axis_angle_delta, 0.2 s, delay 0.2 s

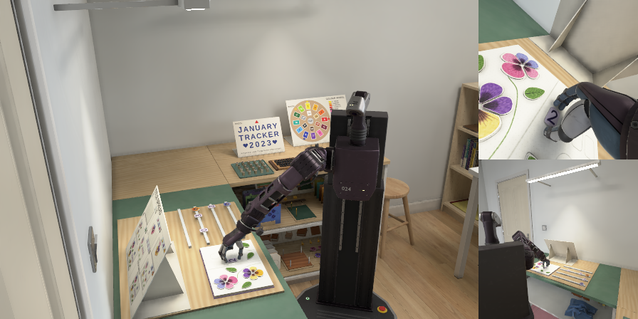R 454 -428 832, 5 1 -100, 50 -87 2, 39, tips 13 14 104, 20 65 106, 5 65 105, -9 34 53, -18 33 48. Base. Camera 1783 -24 1819, -89 -24 -39, -25 97 -3

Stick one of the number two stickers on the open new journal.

position: -0.7 1.1 0.7; rotation: 0.86 0.50 0.01 3.4; gripper: 4.1; thumb: 0.0 -0.1 0.0; index: 0.0 0.0 0.0; middle: 0.0 0.0 0.0; ring: 0.0 0.0 0.2; little: 0.1 0.0 0.1
base: 0.0 0.0 0.0
